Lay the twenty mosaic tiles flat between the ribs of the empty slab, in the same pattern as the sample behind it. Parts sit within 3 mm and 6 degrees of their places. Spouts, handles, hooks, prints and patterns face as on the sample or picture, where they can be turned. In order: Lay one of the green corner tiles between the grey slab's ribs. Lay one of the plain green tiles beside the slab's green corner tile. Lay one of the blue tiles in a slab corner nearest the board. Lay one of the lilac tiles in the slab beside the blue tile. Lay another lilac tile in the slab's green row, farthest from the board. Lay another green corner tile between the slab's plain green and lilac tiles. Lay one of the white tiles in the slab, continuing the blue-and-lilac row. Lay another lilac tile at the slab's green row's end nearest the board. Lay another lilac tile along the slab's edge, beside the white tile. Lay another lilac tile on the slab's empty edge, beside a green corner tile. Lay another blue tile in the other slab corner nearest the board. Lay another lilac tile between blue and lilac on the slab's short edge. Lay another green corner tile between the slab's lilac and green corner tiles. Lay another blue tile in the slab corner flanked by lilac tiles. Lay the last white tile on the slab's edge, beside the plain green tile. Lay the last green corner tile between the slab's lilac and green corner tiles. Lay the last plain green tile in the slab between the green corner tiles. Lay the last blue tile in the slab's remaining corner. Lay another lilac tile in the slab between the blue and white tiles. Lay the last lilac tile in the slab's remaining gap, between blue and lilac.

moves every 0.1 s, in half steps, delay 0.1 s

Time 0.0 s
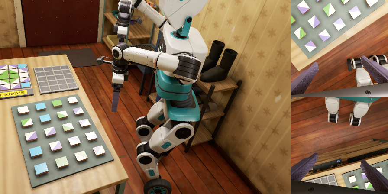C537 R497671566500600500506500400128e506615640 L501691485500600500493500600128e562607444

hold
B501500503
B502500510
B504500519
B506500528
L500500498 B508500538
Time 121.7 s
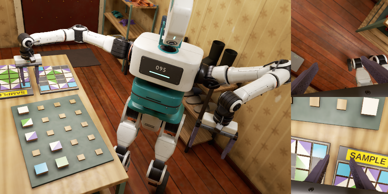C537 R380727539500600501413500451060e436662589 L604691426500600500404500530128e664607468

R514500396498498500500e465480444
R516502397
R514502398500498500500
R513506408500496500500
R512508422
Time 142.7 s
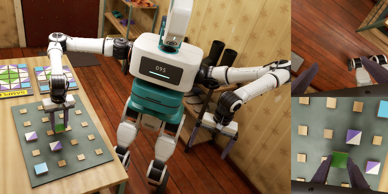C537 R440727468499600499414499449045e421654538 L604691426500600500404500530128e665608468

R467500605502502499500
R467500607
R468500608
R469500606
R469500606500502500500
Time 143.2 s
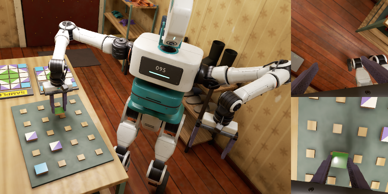C537 R431727497500600500413500450045e425650569 L604691426500600500404500530128e665608468

R469500606e555486601
R468500608502502500500e560490590
R469502606e565488585
R471502606e568486573
R471500606500502500500e573486568
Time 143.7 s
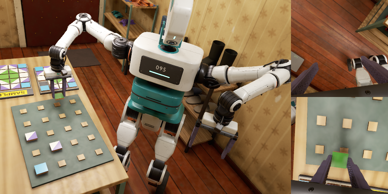C537 R423727526500600499413500451045e441646596 L604691426500600500404500530128e664607468

R470498608e572488558
R470498608502502500500e567490546
R471500606e562490539
R471500606e558494531
R470504608500502500500e553496526
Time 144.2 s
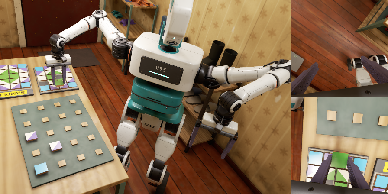C537 R414727556500600499412500453045e460643611 L604691426500600500404500530128e664607468

R473508607e543504519
R474510594e533502515
R480516579502500500500e522508510
R486520556
R491522535
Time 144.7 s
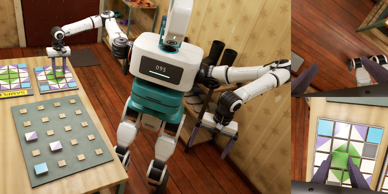C537 R408730582500600499411500453045e472644617 L604691426500600500404500530128e664607468

R496512516
R499504504
hold
hold
R498506500500502500500
R500512498e493488496
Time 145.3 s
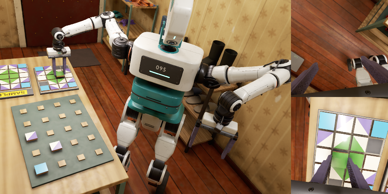C537 R407733585500600500412500453045e472645617 L604691426500600500404500530128e664607468

R500514498e493484496
R500512500e493486496
R500508500e495486497
R500504500500500500510e497486497
R500502500500500500509e495492497
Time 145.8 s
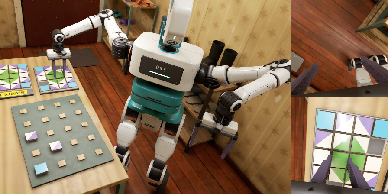C537 R407736585500600500411500454045e470641616 L604691426500600500404500530128e664607468

Re500498500
hold
hold
hold
hold
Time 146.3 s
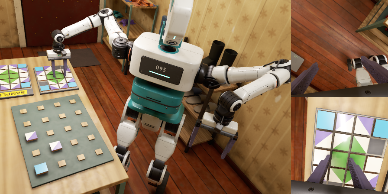C537 R407736585500600500411500454054e470641616 L604691426500600500404500530128e664607468

hold
R501486496
R503474488500500500506
R506468468
R509468442
R512474419
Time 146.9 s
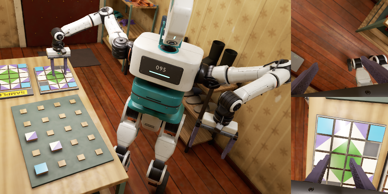C537 R408731580500600500411500454060e470638615 L604691426500600500404500530128e664607468

R516482403500498500500e465492483
R518490395e456502478
R517496393e445506472
R519500393e439508464
R518502395500498500500e435514457
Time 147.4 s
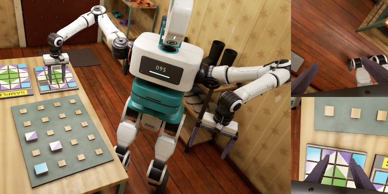C537 R412727552500600500411500453060e459637610 L604691426500600500405500530128e664607468

R518500395
R516500395498498500500
R516500395
R516500395
R518500395
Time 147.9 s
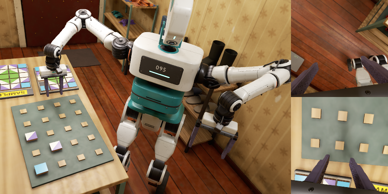C537 R417727523500600500412500452060e440640595 L604691426500600500404500530128e664607468

R519500393500498500500
R518500395
R516500395
R516500395498498500500
R518500395
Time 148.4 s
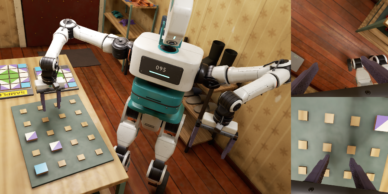C537 R422727494500600501413501451060e425648571 L604691426500600500404500530128e664607468

R518500395
R517500393498498501500e487520396
R517500393
R516498395
R518500397500498500500
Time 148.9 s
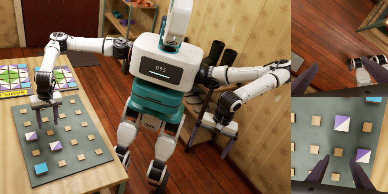C537 R427727465500600500413500450060e421655542 L604691426500600500404500530128e664607468

R518498395
R519500393498498501500
R517500393
R516502395
R516504397500498502500
